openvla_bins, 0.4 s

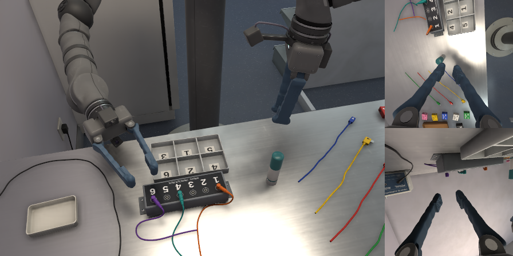R -103 89 654, 58 68 -45, 81 -42 40, 36. L 179 -32 653, -9 76 65, 15 -63 76, 20. Camera 632, -2 -69 -72

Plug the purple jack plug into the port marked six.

119 104 121 128 128 128 75 128 128 128 128 128 128 41
